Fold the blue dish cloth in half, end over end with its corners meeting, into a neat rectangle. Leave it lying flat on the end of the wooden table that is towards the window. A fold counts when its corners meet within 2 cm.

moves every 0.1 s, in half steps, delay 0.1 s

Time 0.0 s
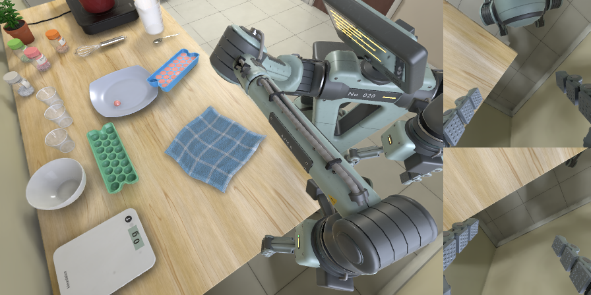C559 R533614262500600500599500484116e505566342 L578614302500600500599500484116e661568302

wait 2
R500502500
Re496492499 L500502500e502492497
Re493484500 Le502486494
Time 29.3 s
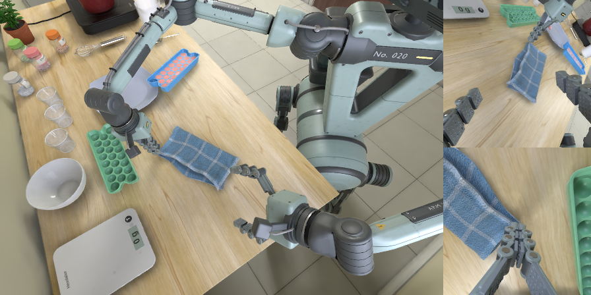C559 R443643340515599508401515495008e470578412 L504621294436558550495432573116e622575292

R487432494500500500540
R486430492500500500540
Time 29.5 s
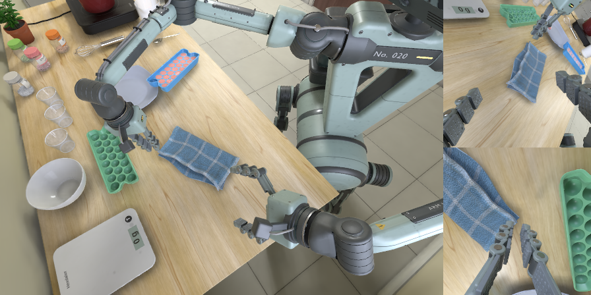C559 R442637339515599508401515495027e470578411 L503621294436558550495432573116e622575292

R484432491500500500540
R486442492502500501540
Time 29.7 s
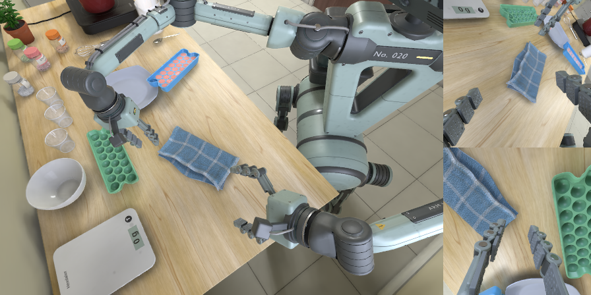C559 R440629338515599508401515495055e469580409 L504621294436558550495432573116e622575292

R489458495502500501540
R495478497500500500540
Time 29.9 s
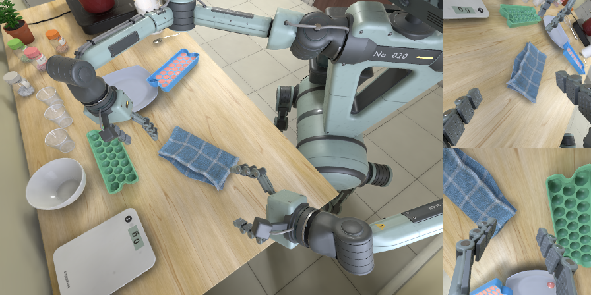C559 R439624338514599508401515495083e468581406 L503621294436558550495432573116e622575292

R498494499501500498532
R500500500
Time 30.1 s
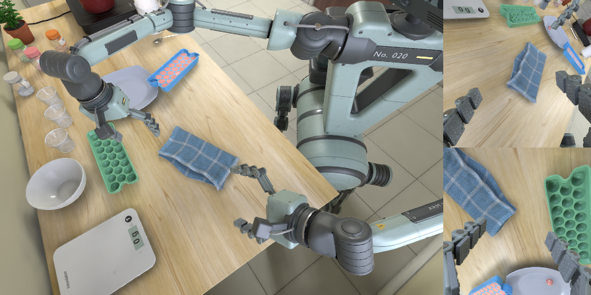C559 R439623337515599508401515495111e468582406 L504621294436558550495432573116e622575292

hold
hold
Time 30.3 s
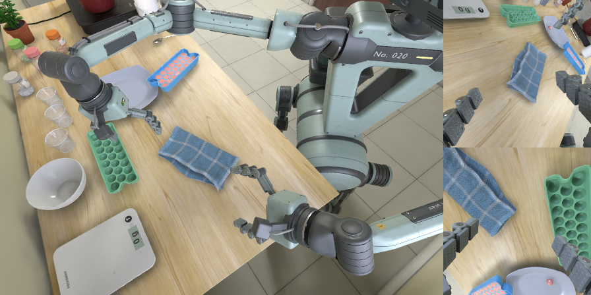C559 R439623337515598509401516495115e468582406 L503621294436558550495432573116e622575292

R500500500
hold
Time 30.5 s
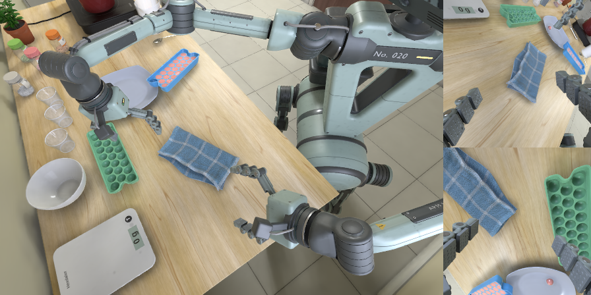C559 R439623337515598509401515495115e468582406 L504621294436558550495432573116e622575292

hold
hold
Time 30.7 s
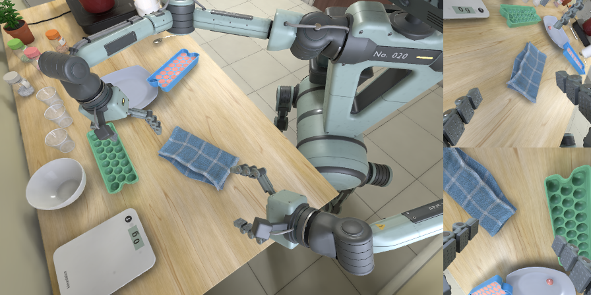C559 R439623337515598509401515495115e468582406 L504621294436558550495432573116e622575292

hold
hold
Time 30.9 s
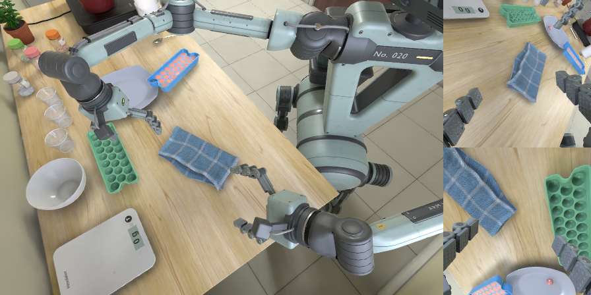C559 R439623337515598509401515495115e468582406 L504621294436558550495432573116e622575292

hold
hold
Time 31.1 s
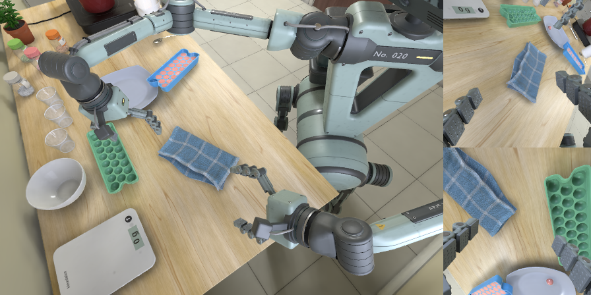C559 R439623337515598509401515495115e468582406 L504621294436558550495432573116e622575292

done
